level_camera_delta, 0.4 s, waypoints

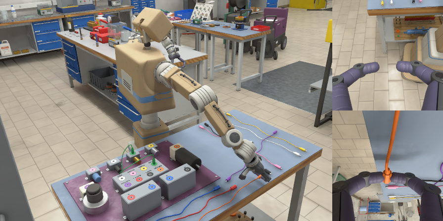R 388 881 1081, 43 84 32, -55 -4 84, 7, tips 0 -13 129, 0 11 130. L 79 701 2105, 42 69 -59, -81 0 -58, 26, tips 0 22 130, 0 -21 130. Base. Camera 906, -2 44 90, 100 4 0

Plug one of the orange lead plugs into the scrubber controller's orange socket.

R541390574546519492493t500522482i500467469 L500501500499500499500t500500500i500500500 B500500500
